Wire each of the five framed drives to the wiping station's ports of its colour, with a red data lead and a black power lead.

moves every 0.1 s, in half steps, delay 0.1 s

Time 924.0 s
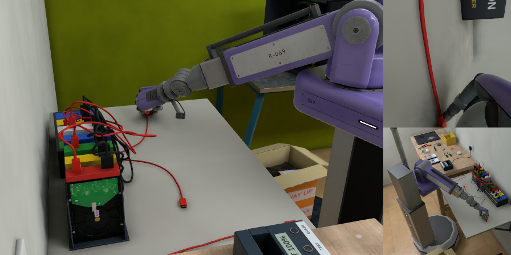C526 R469654586496568573401504490000t515538620i516564622m506533580r492530572l483531563e517605542

R502484499i502484496m501499496r500499496l501500496
R502474499t501510497i502487497m500499496r500499496
R499466498t501507499i501493499m500499496r500499496
R499458498t501506499i501495499m500500497r500500497
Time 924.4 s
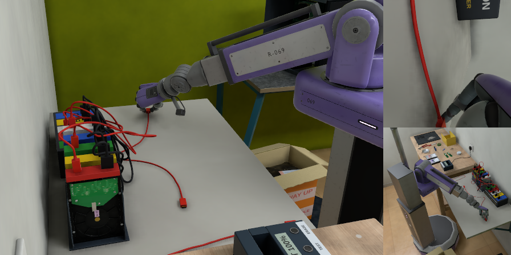C526 R469651586496569573401505490000t515537621i516562622m507532575r492528568l484530558e517602542

R499462498i501496499m500501498l500500501
R502476499
Ri500496499m500501500r500501499l500500502
hold
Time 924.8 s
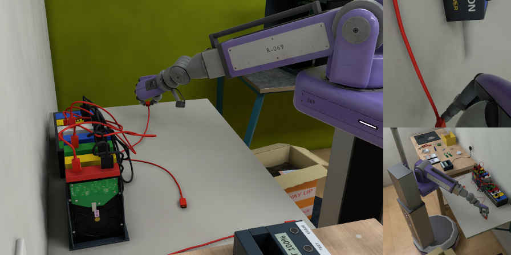C526 R469645586496569573401505490000t515536622i516562622m507533573r492528566l483530558e517597542

hold
hold
R490470494486498498500t501508497i501495499
R480440485469496495500i501494499r499500498
